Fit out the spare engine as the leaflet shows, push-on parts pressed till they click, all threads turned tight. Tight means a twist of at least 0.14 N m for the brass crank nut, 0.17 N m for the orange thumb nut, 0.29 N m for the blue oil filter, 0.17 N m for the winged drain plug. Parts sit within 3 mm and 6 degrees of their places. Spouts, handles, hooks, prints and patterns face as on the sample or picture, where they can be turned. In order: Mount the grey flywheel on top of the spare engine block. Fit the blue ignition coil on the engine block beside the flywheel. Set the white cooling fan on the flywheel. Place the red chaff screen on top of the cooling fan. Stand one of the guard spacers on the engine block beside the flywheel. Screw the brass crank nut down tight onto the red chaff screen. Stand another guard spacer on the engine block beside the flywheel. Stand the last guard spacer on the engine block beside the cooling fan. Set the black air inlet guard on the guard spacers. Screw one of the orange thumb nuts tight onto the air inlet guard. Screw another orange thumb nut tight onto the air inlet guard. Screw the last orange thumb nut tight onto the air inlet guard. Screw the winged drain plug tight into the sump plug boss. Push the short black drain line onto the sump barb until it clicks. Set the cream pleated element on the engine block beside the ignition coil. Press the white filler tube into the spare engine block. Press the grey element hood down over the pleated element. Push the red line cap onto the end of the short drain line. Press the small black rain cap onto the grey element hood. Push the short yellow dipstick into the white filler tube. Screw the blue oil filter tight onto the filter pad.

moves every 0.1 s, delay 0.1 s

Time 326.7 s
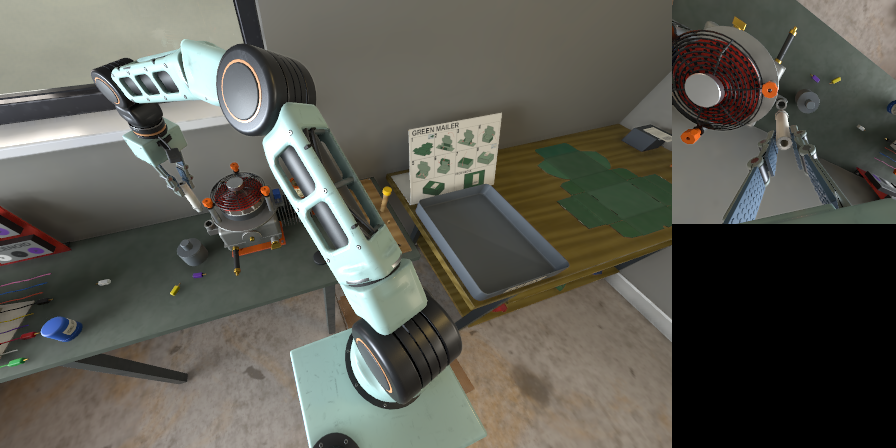C552 R391616371485599507454500411022e478532325

R501523500
R501514499
R500506500
hold
R500500500
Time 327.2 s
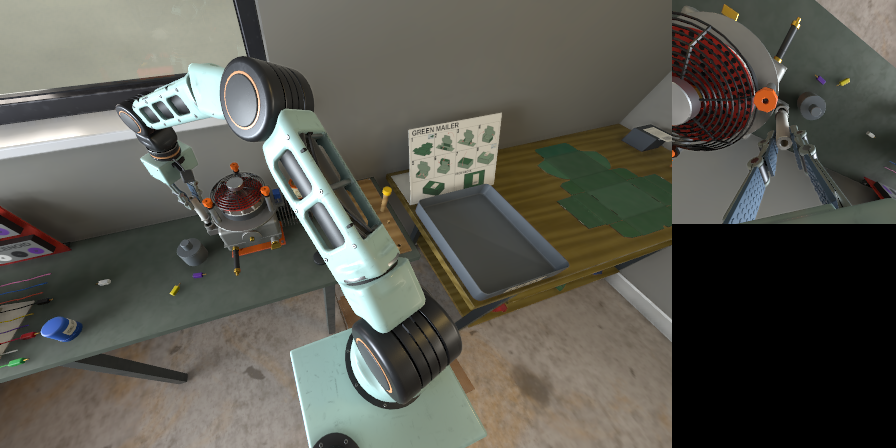C552 R392628371485599507454499411022e477535327

hold
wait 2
R500500500
R500502500
R500505500
R500506500
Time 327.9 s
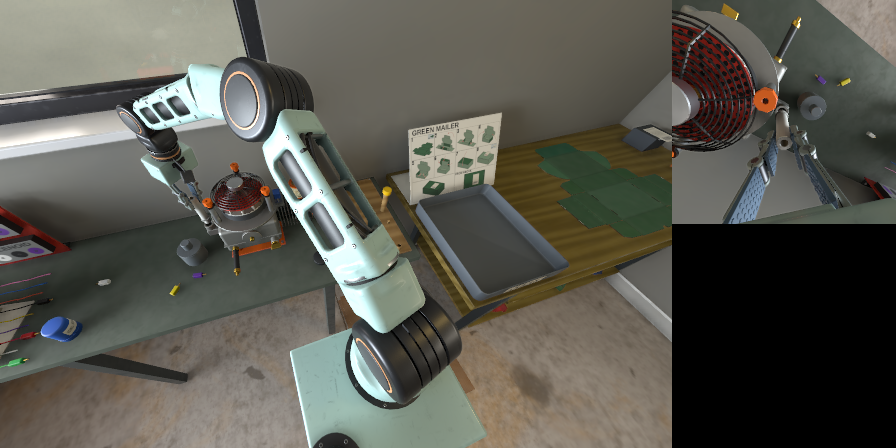C552 R392629371485599507454500411022e477535327

R500506500
R500506500
R500506500
R500507500
R500500500
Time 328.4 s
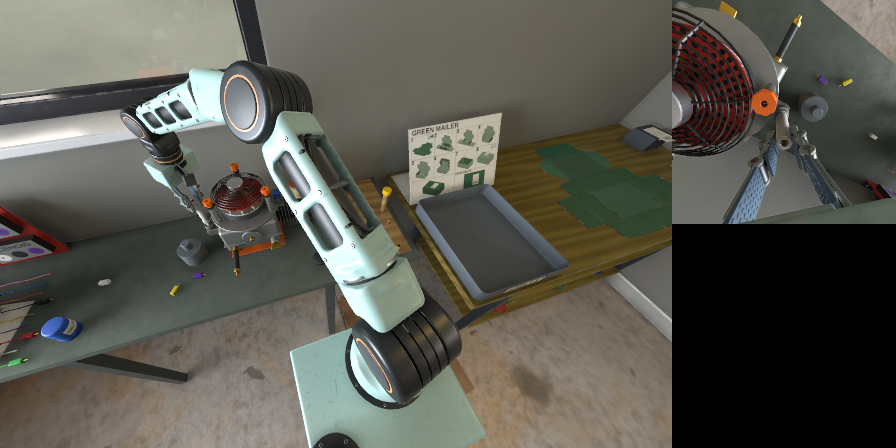C552 R391631371485599508454500411022e476536328

hold
hold
R500500500
hold
hold
hold
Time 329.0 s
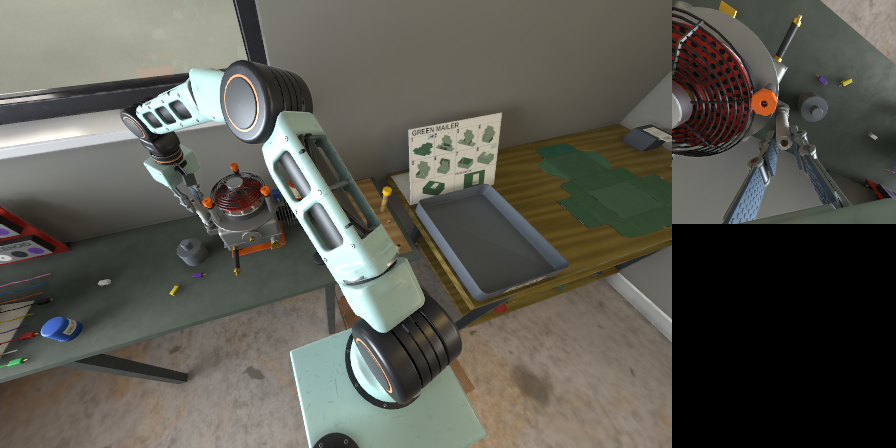C552 R391631371485599507454500411022e477536328

R500499499
hold
R500500499
R500503499
R500505500
R500506500
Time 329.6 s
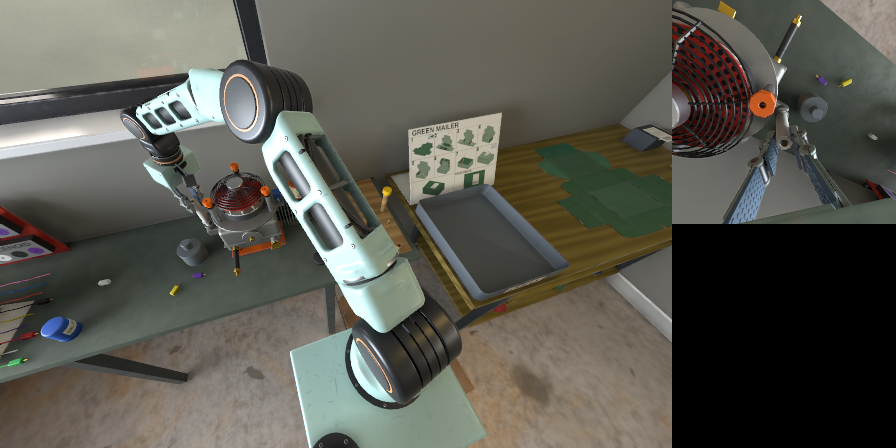C552 R391632371485599507454499411022e477536328

R500505500
R500505500
R500505500
R500504500
R500502500
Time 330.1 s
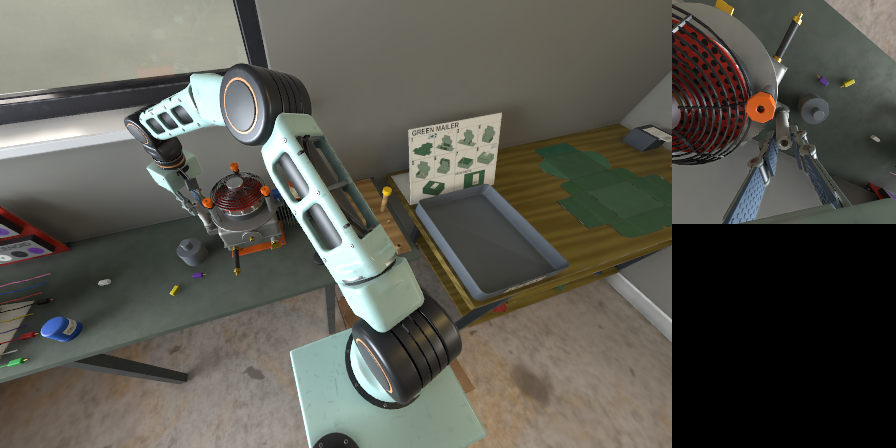C552 R391635371485599507454500411022e476537328

hold
R500500500
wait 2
R500503500
R500505500
R500507500
R500510500
R500512500
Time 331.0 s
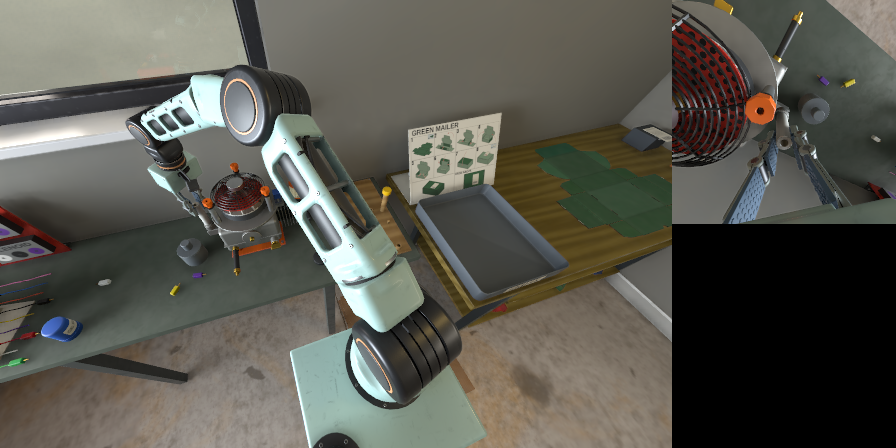C552 R391635371484598508454499411022e476537328

R500514500
R500517500
R500519500
R500521500499500500500
R500523499
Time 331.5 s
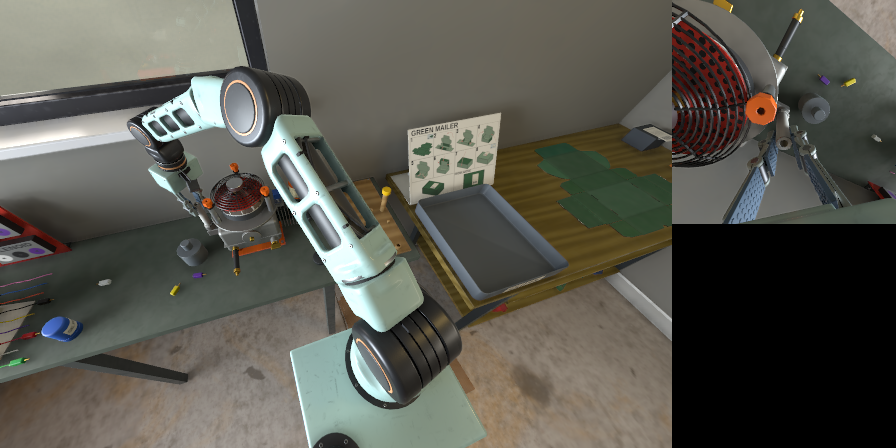C552 R391635372484598508454499411022e475538329

R500526499
R500528499
R497503502500500499500
hold
R497503502500500500500
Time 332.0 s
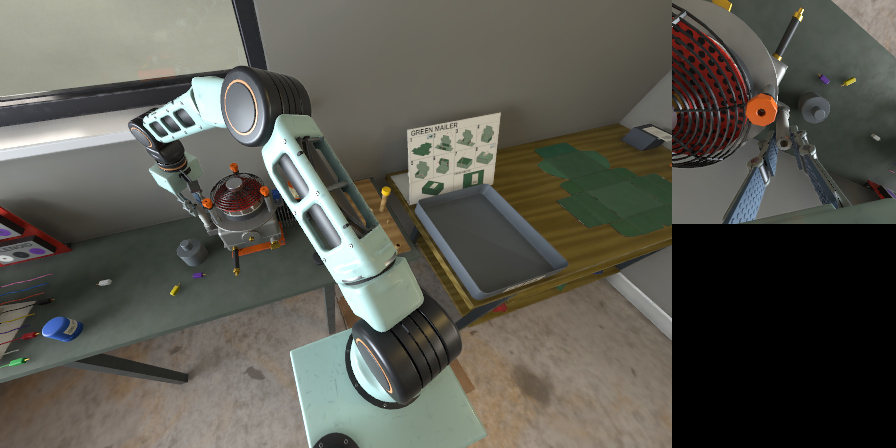C552 R391635372484598508454500411022e476537329

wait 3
R498502502
R498501502
hold
hold
R500501500500500500500
hold
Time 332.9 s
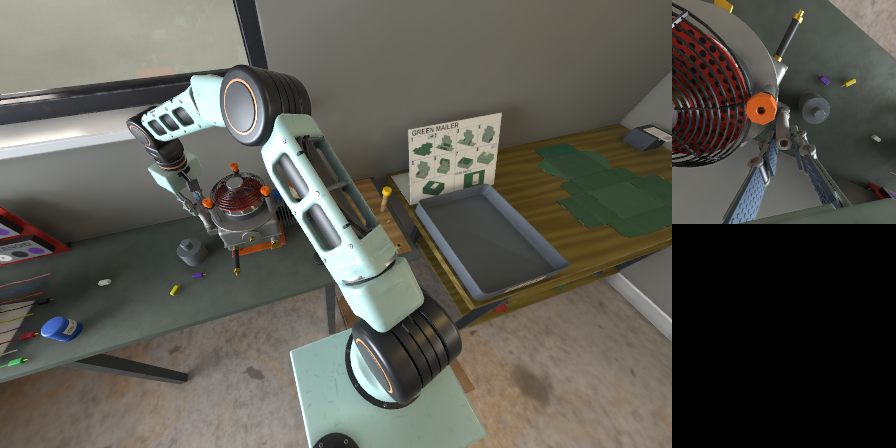C552 R391635371484598508454500411022e476537328

hold
hold
R499501501500500500515
hold
hold
hold
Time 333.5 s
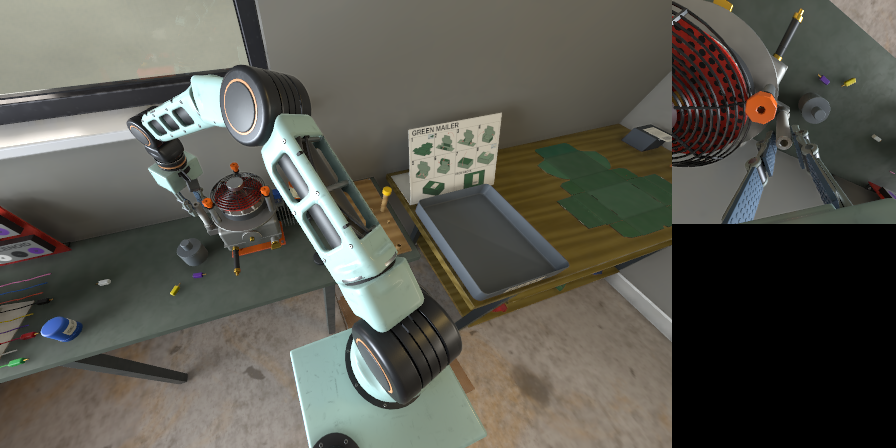C552 R391635371484598508453500411032e476537328

hold
hold
R500493500500500501500
R499485501
R499472501
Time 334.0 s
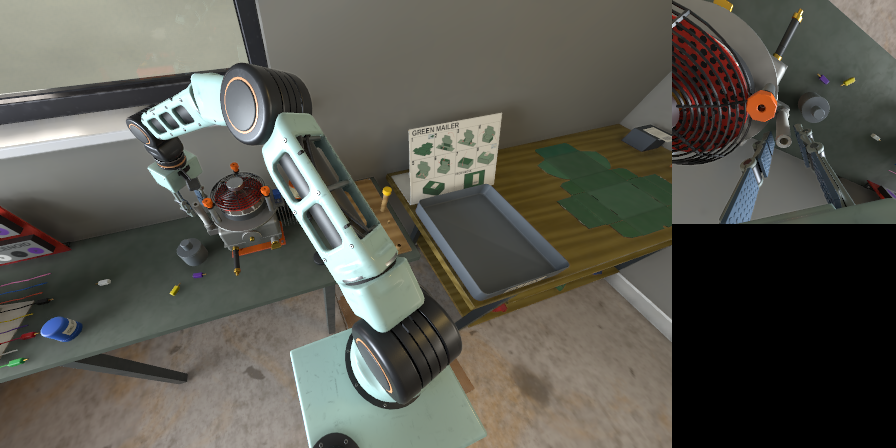C552 R391633372483598508453499411037e477536328

R498463499500500500516
R493464492
R484473485
R473494476
R467514469500499499500
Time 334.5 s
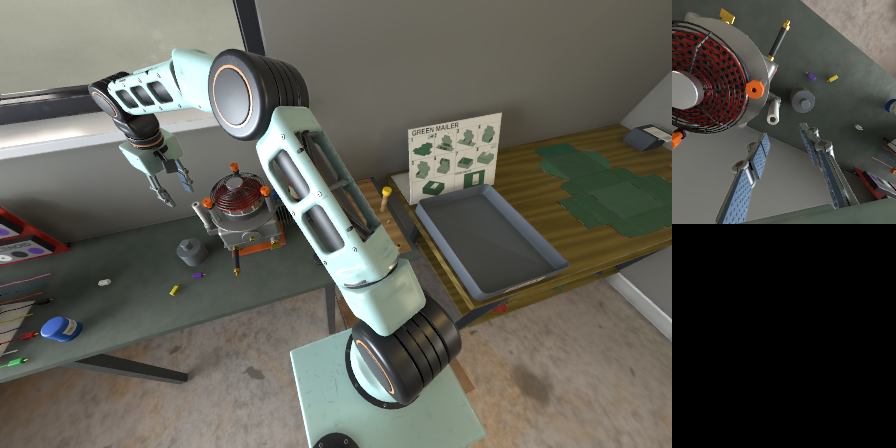C552 R386617367483598508453499411053e476532324

R470530471
R476538477
R487544488
R496548497
R500543501
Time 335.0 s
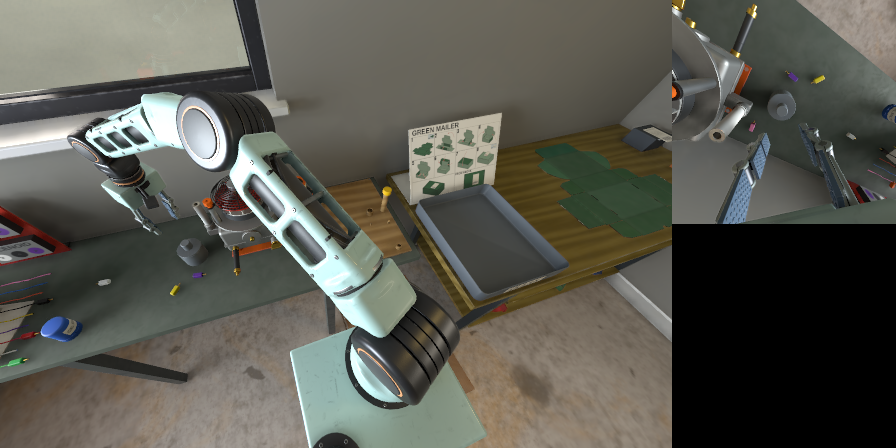C552 R374636356484598508454500411053e464540320

R501535500
R500522499
R500513500
R500506500
hold
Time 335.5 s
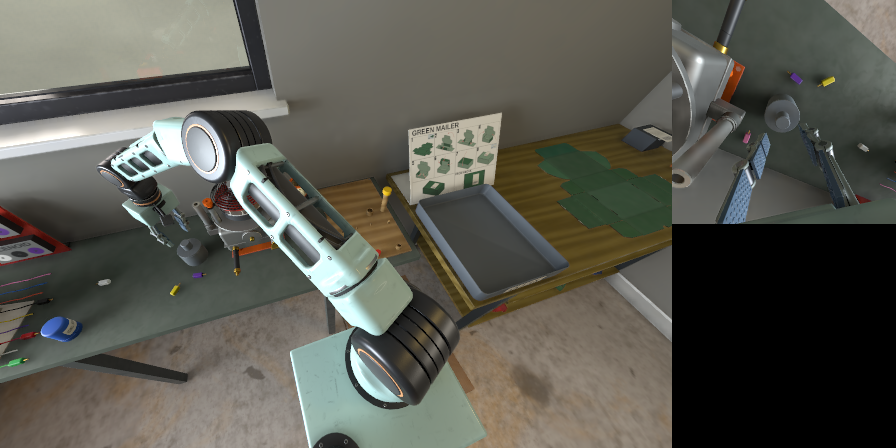C552 R374650356484598508454500411053e462547322

hold
hold
R501507500500499500500
R501514499e500508505
R501521499
R501524499
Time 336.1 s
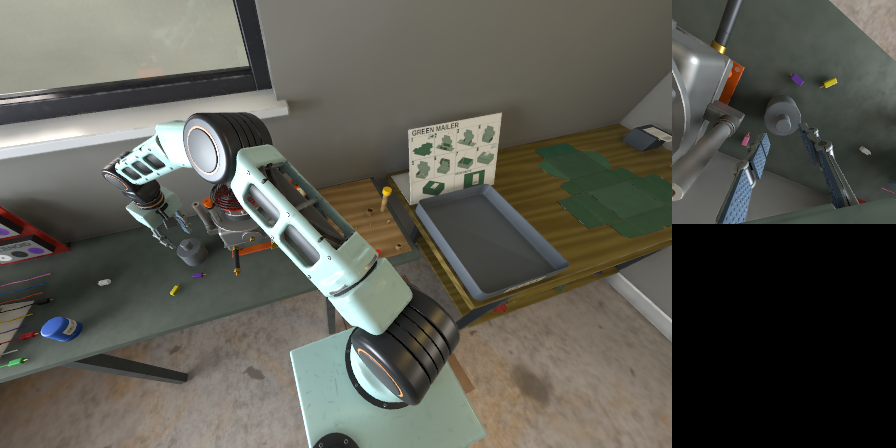C552 R374653356484598508455500411053e461548323

R501521500
R500514500
R500506500
R500502500
hold
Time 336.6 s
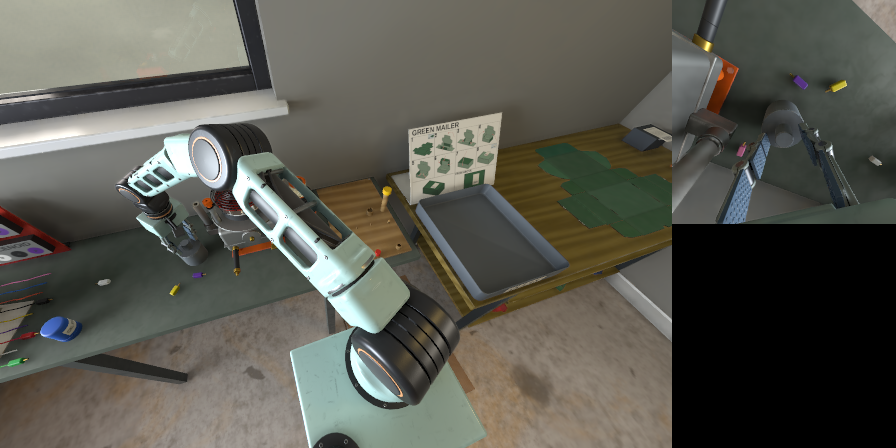C552 R375662355484598508455499411053e460553324

hold
R500500500500500500460
R500500500500500500460
R500500500500500500460
R500500500500500500460
R500500500500500500466
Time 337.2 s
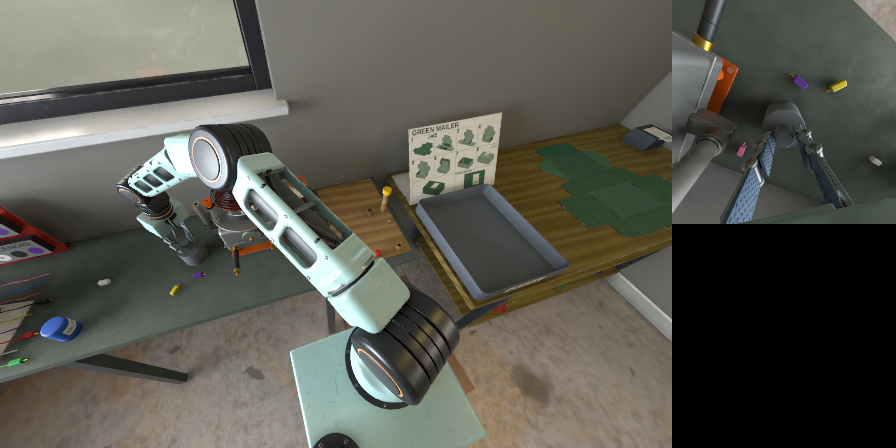C552 R375662355484598508455499411029e460553324

hold
hold
hold
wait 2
R499494500
R499486500
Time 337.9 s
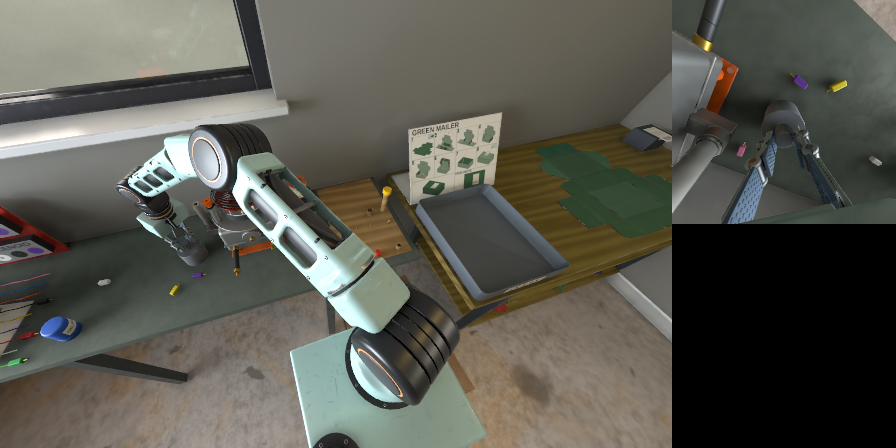C552 R375662355484598508455500411027e460553324

R500472500
R501462500
R500452500
R499448500
R499445501
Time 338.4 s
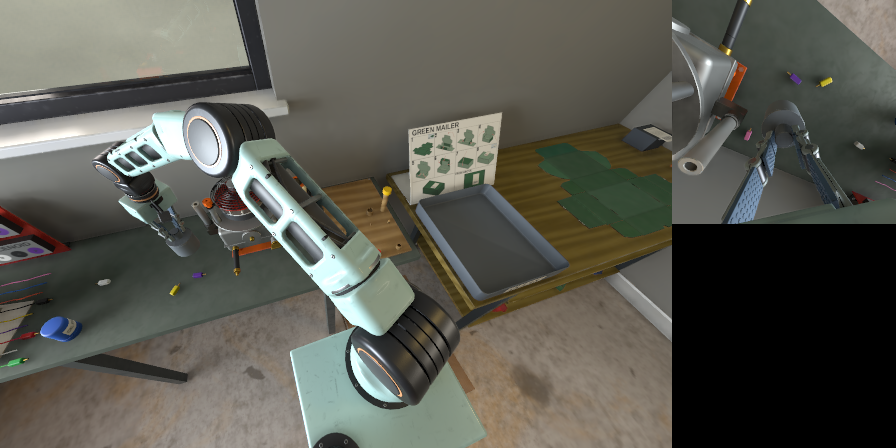C552 R374640356483598508455500411027e464542321

R500446500
R500447500
R500447500
R500446500
R500447500
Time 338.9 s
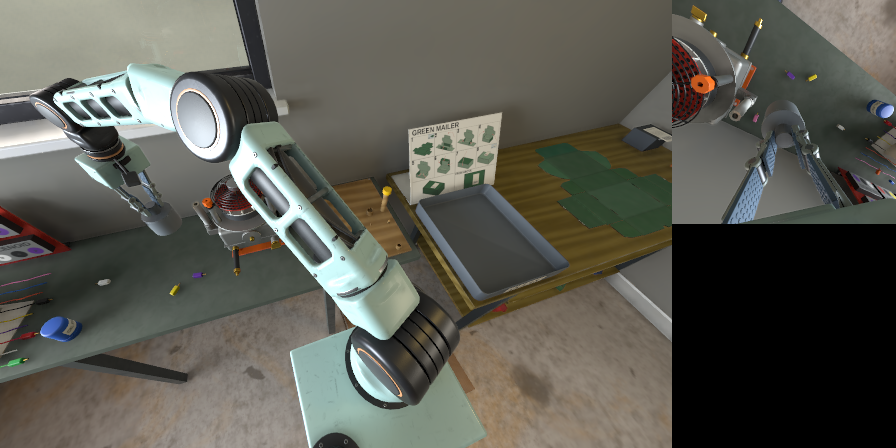C552 R374613356484598508455500411027e467535318

R503448501
R508449503
R523461510500501500500e516485503
R537476516
R547488521
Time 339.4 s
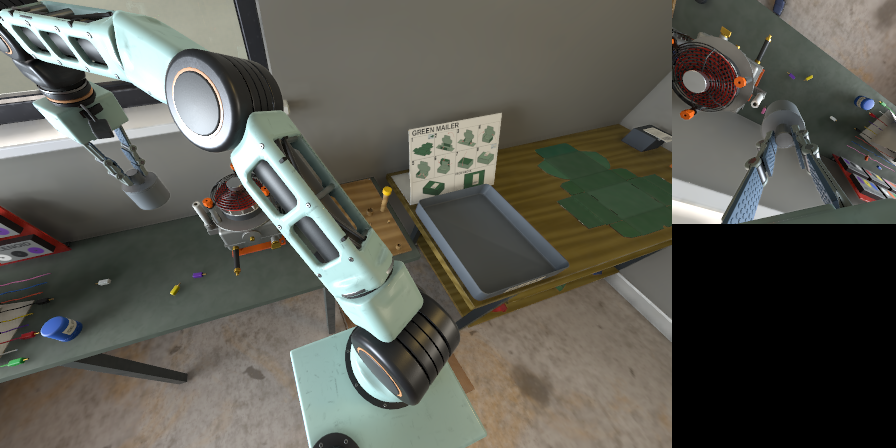C552 R382588359484598508454500411027e470529315

R549498520
R549502520
R550502521
R550502521
R550502521
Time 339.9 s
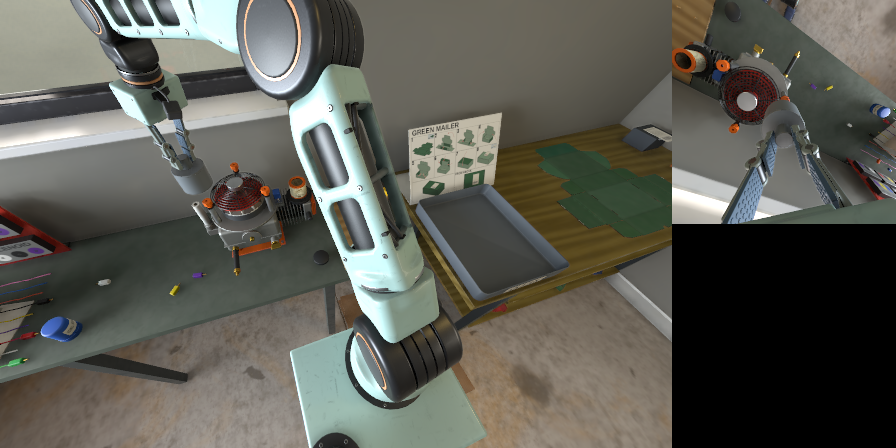C552 R411587371483598508455500411027e495514316

R551502521
R551501521
R550502521
R550502521
R550502521e524496500
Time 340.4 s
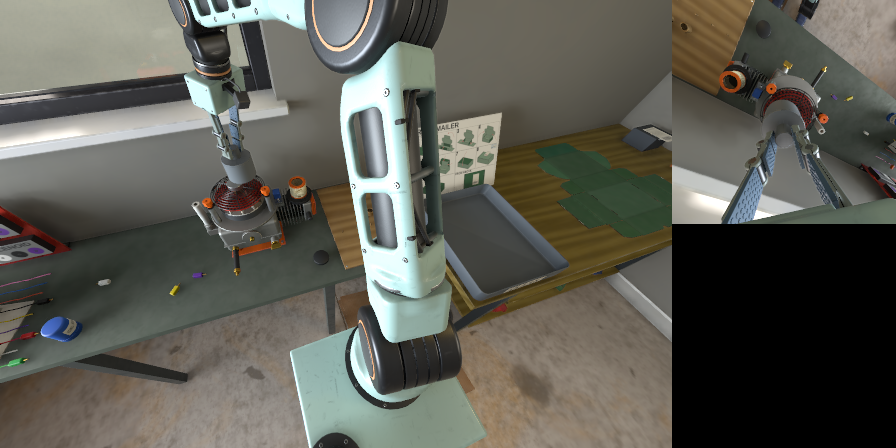C552 R438589382483598508454500411027e510508313

R550501520500501499500e523498501
R550502520e520499500
R548504520e518499501
R539515517
R526528512
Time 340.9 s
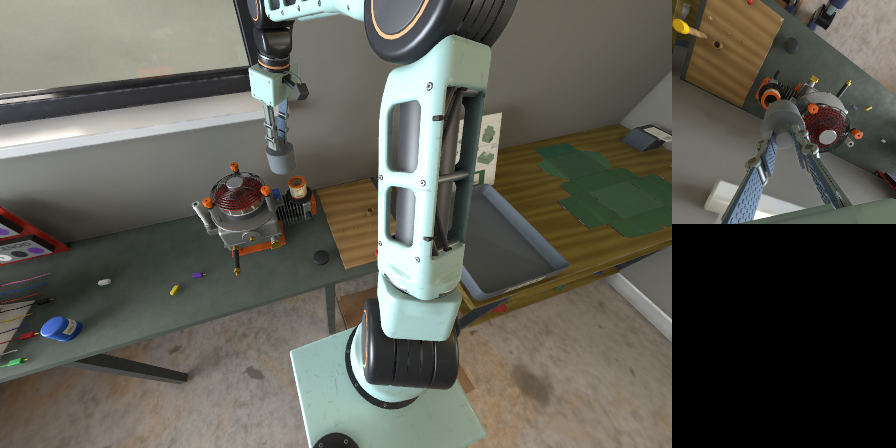C552 R462590392484598508454500411027e520508313

R513534506
R504529502
R500521499
R499513499
R500506500
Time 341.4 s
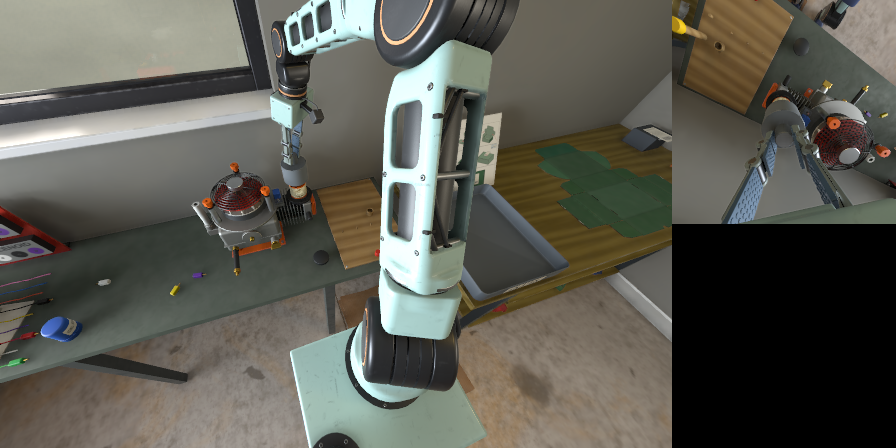C552 R467605394484598508454500411027e522510317

R500502500
hold
hold
R501506500
R501514500
R500522501
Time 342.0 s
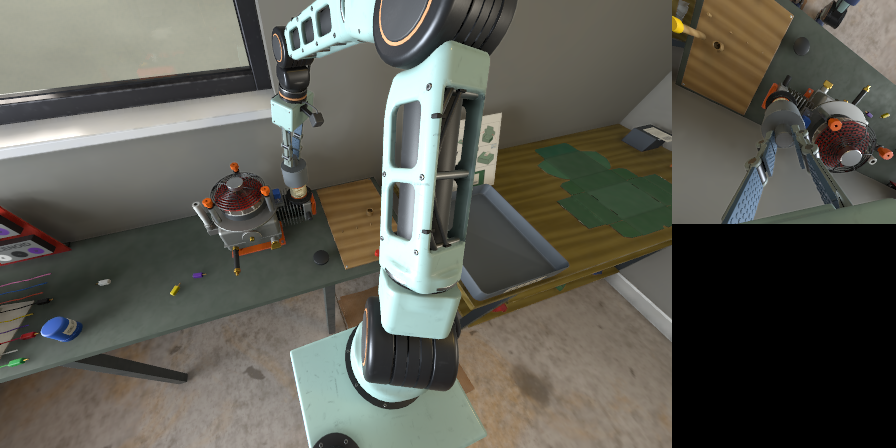C552 R467607394484598508454500411027e522510318

R500526501
R500522500
R500514499500500500500
R500506499
hold
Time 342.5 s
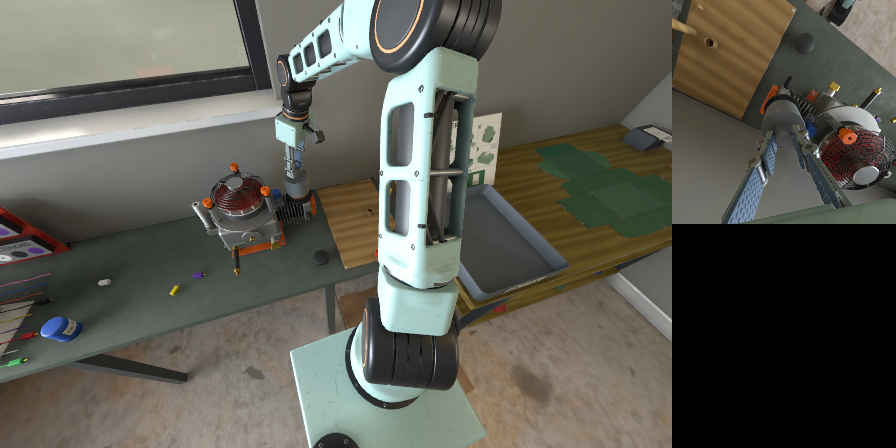C552 R467618394484598508454500411027e522513321

hold
R500500500
R500502500
R500505500
R500506500
R500505500
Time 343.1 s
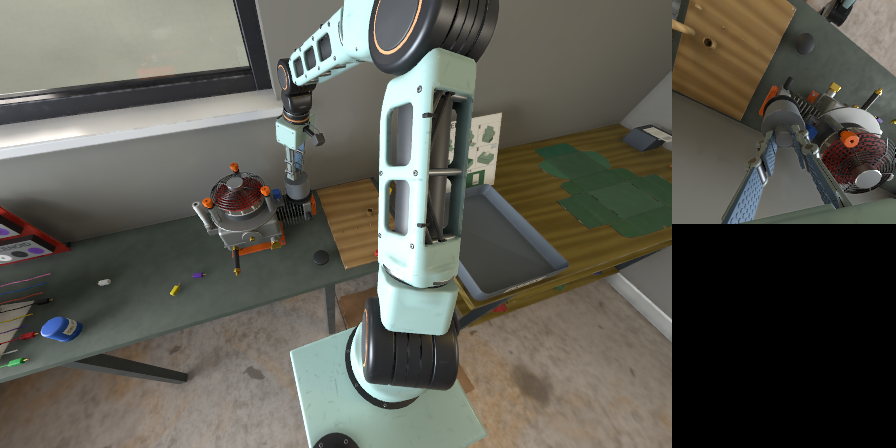C552 R467619394484598508454500411027e522513322

R500504500
R500503500
hold
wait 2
R500503500
R500506500
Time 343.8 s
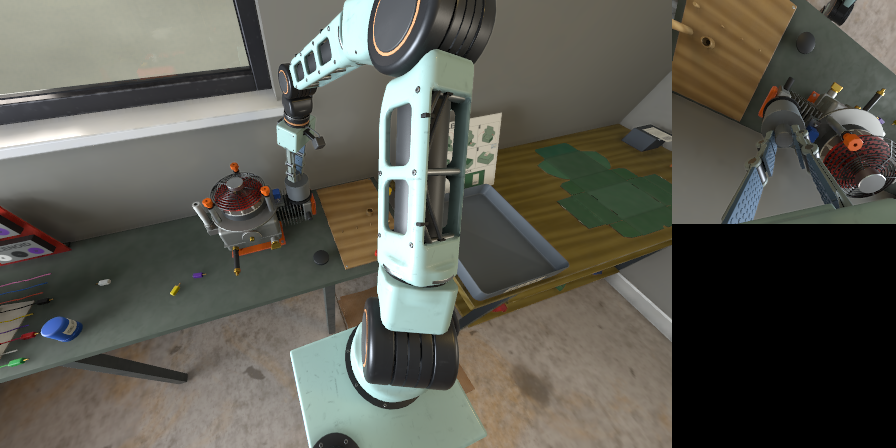C552 R467621394484598508454500411027e522514323

R500508500
R500511500
R500513500
R500514500
R500517500
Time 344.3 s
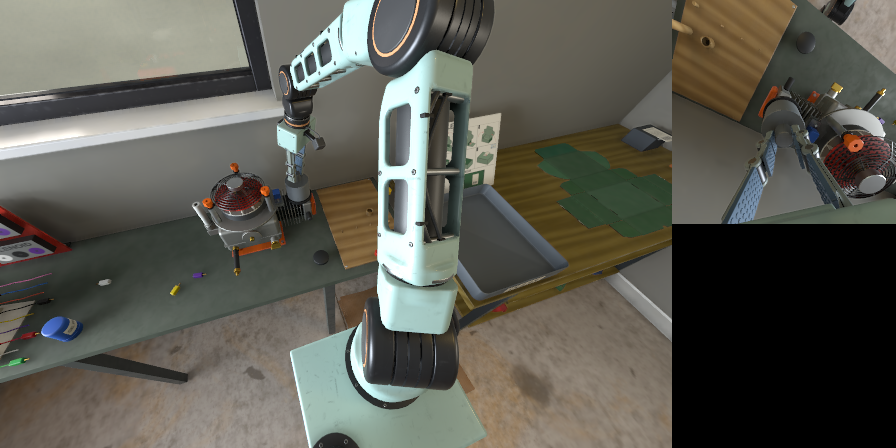C552 R467622395484598508454500411027e521514324

R500519500
R500522500
R500524500
R499503503
R499502502
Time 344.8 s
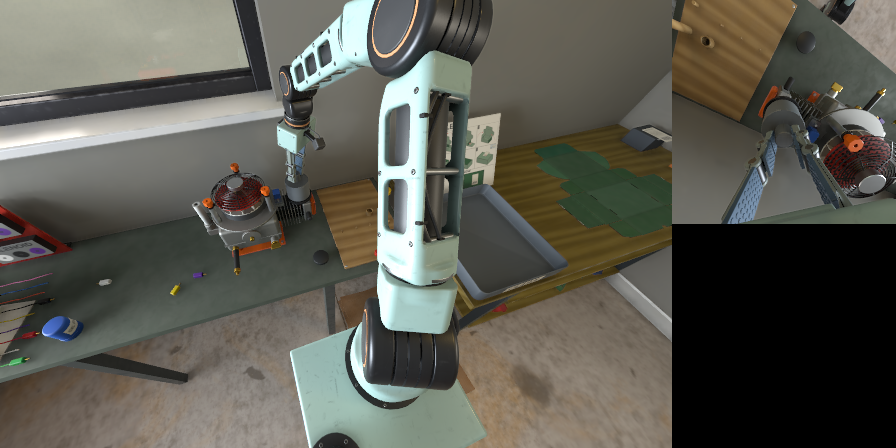C552 R467622396483598509454500411027e521515325

hold
hold
hold
hold
R500501500
R500500500
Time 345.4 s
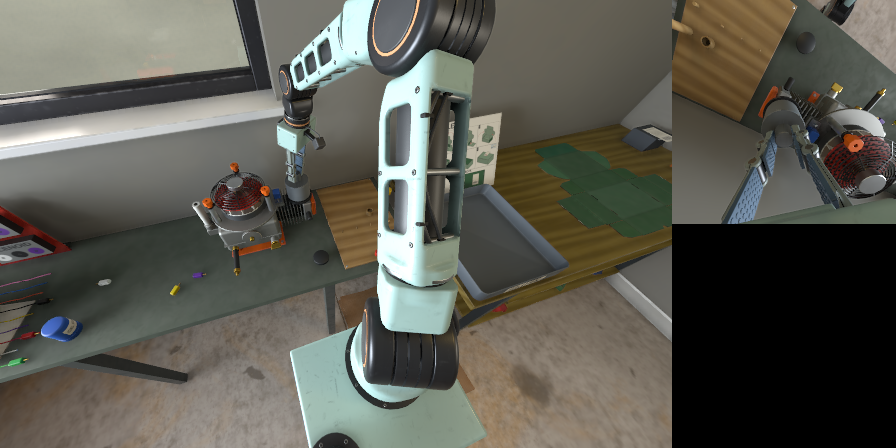C552 R467621394484598508454500411027e522514323

hold
hold
R499500500500500500516
hold
hold
R500500500
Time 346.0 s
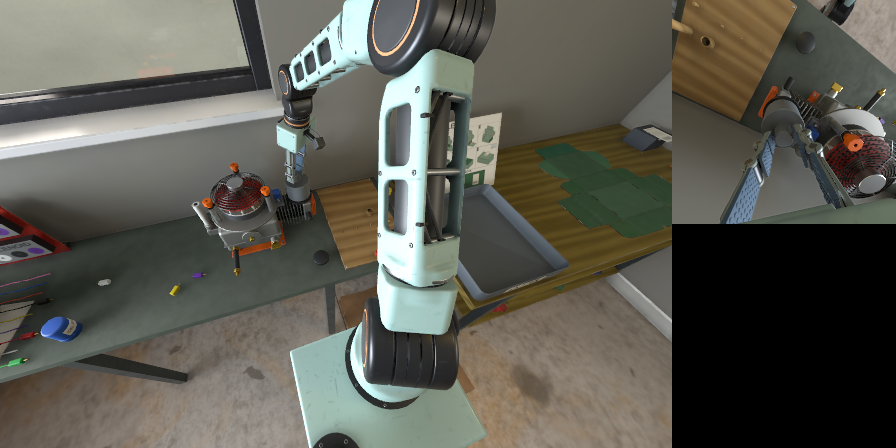C552 R467621394484598508454500411041e522514322

hold
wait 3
R500494500
R500485501
R500472501500499500500
R502465499500497500500
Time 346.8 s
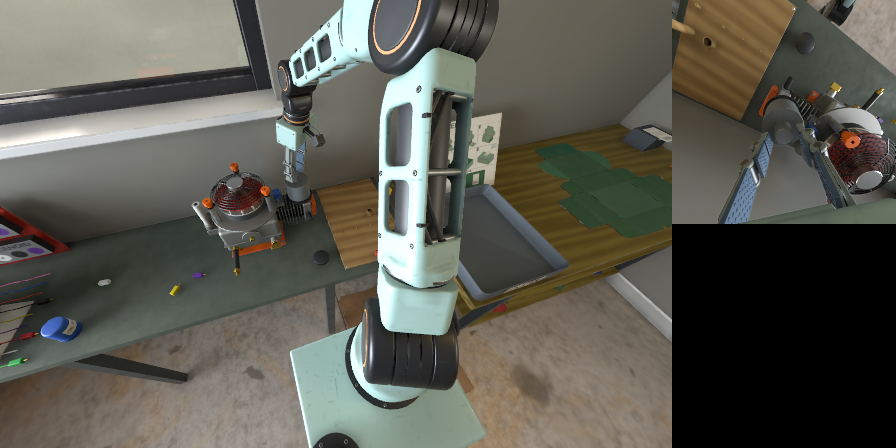C552 R467618394484598508454500411043e522513321

R514477492500492499500
R527495486499488499500
R535515482499487499500
R538528480500488500500
R539533478500487500500
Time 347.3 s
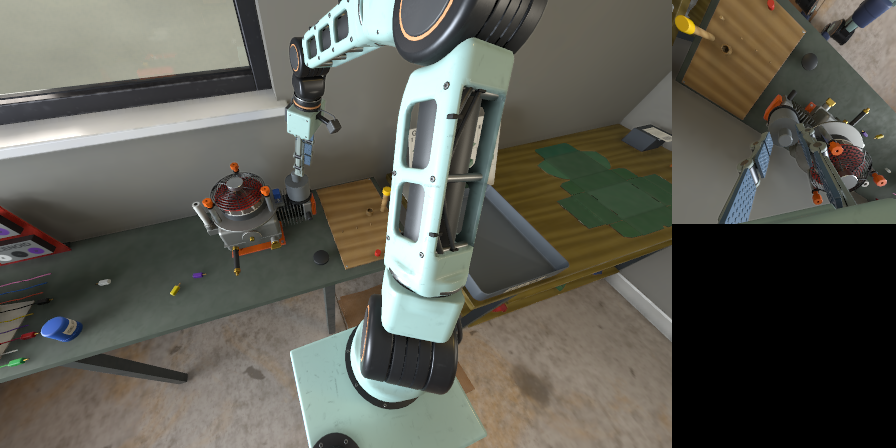C552 R477611389484599506468500405043e527508314

R540533478499487499500
R539531479499488499500
R540533479499488499500
R539532479500487500500
R538532479500487500500
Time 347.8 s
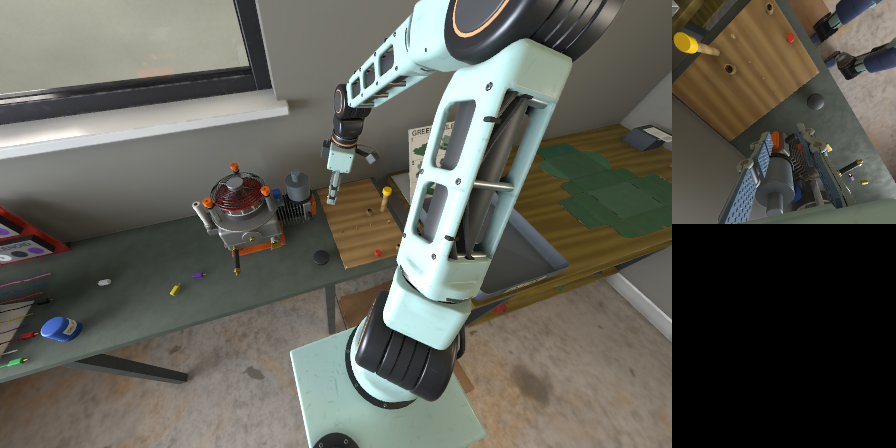C552 R498629378484599501491500400043e538508312

R540532478500488499500
R540532479499488499500e527510503
R539533478499487500500
R539532479500487500500
R538531479500488500500
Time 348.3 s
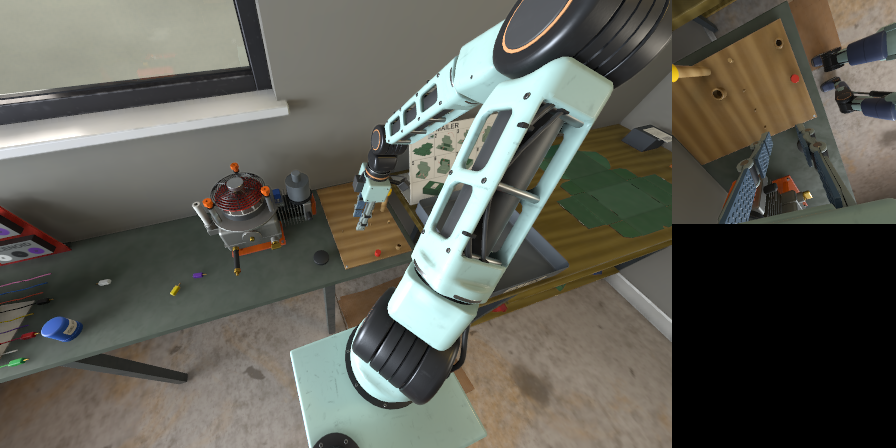C552 R522649365483599497518500402043e555515312

R535530481500489500500
R527530486500492500500
R516527492500495499500
R507520496
R502512499
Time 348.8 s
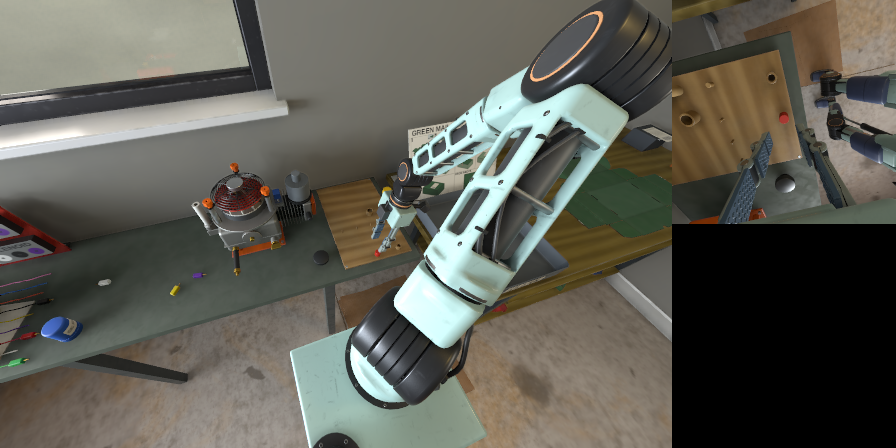C552 R535663357483598494533500406043e564522315

R501506500
R500502500500500500500
hold
hold
R500505500
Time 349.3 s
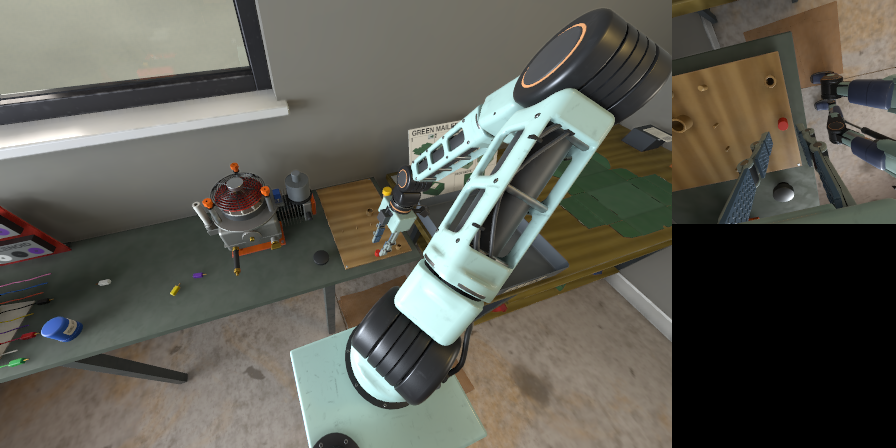C552 R536667357484598494533500406043e565524317

R499511500
R499518500
R500521500
R500517500
R500511500
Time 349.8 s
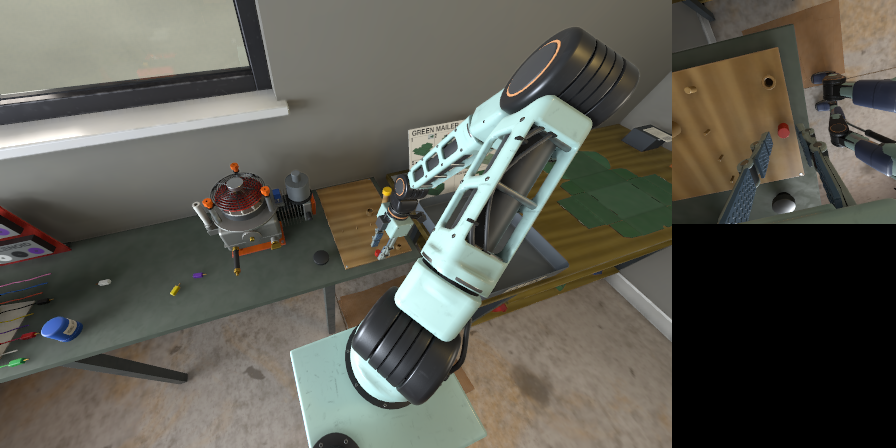C552 R536675357483598494533500406043e565528322

R500505500500500500500
hold
hold
R500500500
R500500500500500500460
R500500500500500500460
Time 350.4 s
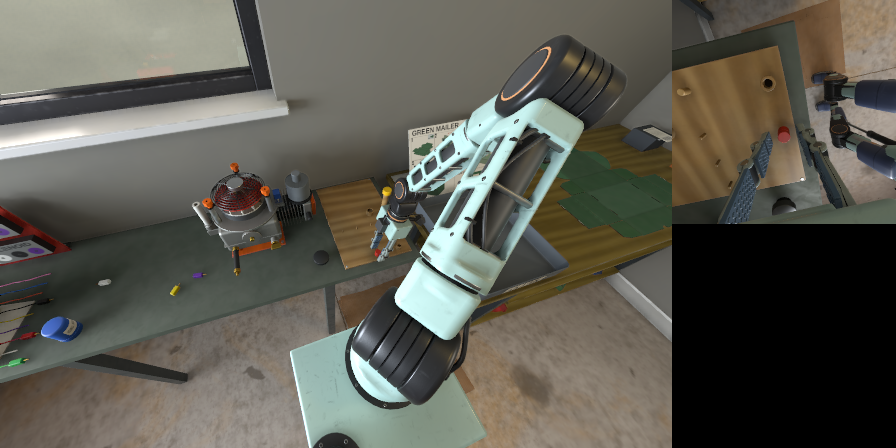C552 R536677357483598494533500406043e565530324

R500500500500500500460
hold
hold
hold
hold
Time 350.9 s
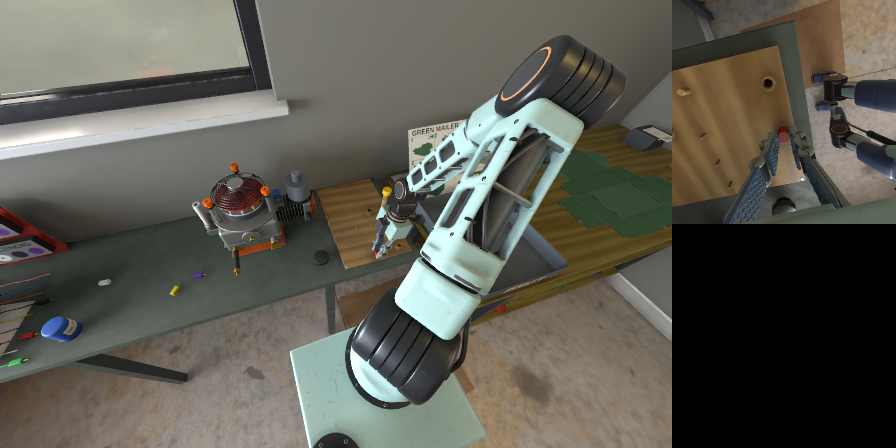C552 R536677357483598494533500406019e565530324

hold
R500494500
R498487502
R489481508502498498500
R477478515505496497500
R464478520507493495500
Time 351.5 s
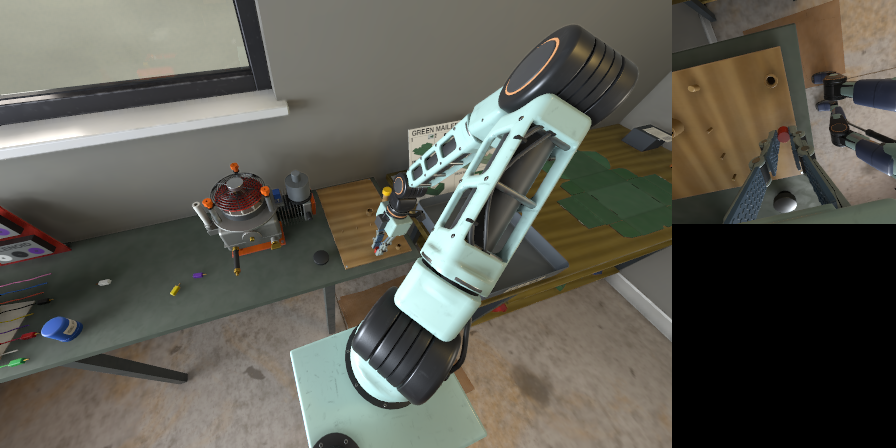C552 R534672358484599495534501406019e563527322

R457480519509491495500
R453480515509490494500
R451478508509489493500
R450478503509488493500
R450478498509487493500
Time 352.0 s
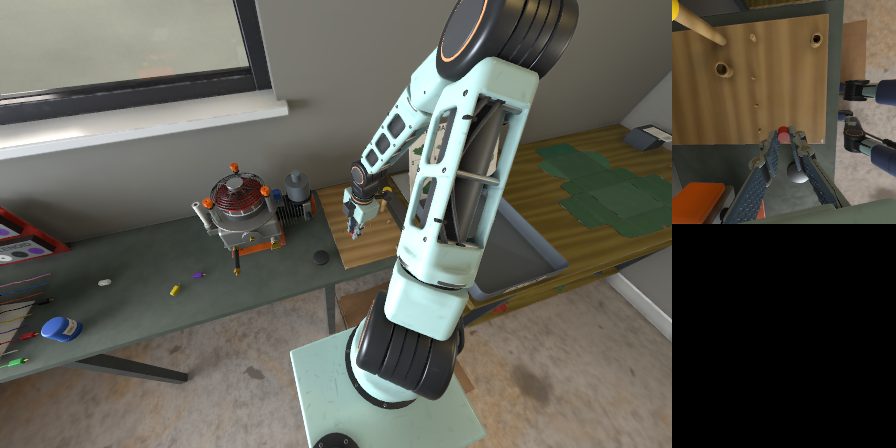C552 R511660367495599509550510414019e537515321

R452479494508486492500
R451479491508486491500
R452481489508486491500
R454482486507486492500
R455483484507485492500
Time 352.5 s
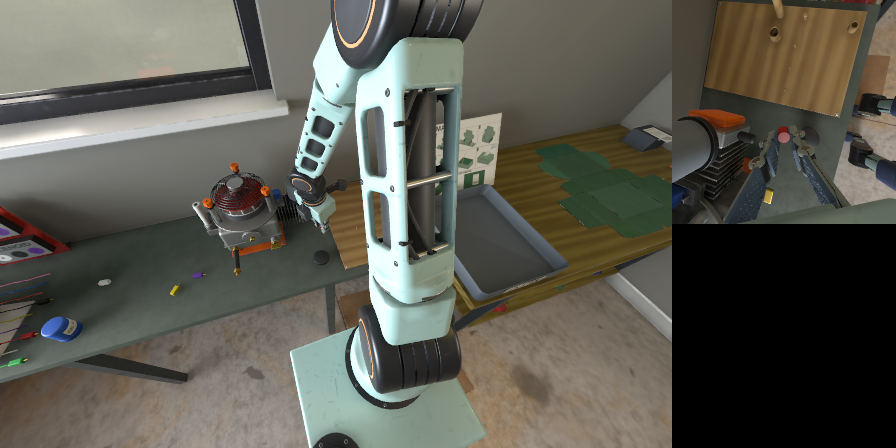C552 R485649363506597525572513432019e510506310

R457485483507485491500
R458486482508485491500
R462488482507486491500
R464490481507486491500
R465492481507486491500
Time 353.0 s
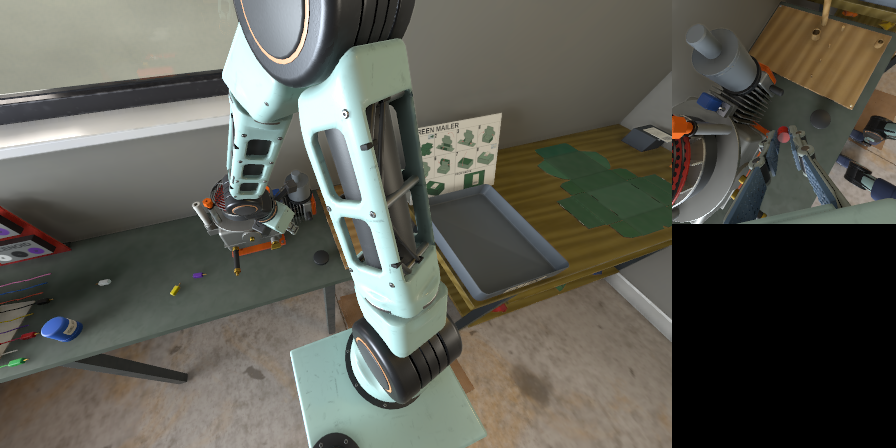C552 R462640354513590541590507456019e496505300

R466493480508485491500
R469495480508486491500
R471497481508486491500
R473499481507486491500
R475500481508486491500
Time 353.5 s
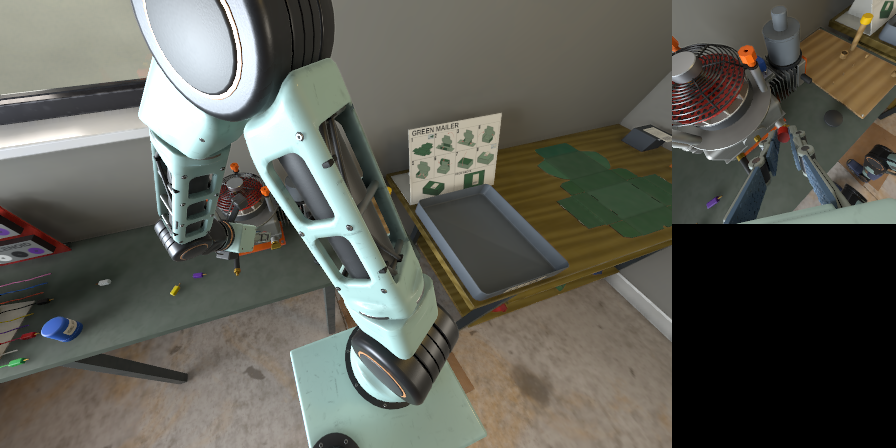C552 R443637342515580559599493484019e481509295

R477502481509487491500
R479504481509487491500
R481506482509487491500
R483508483509487491500
R485510484510487490500
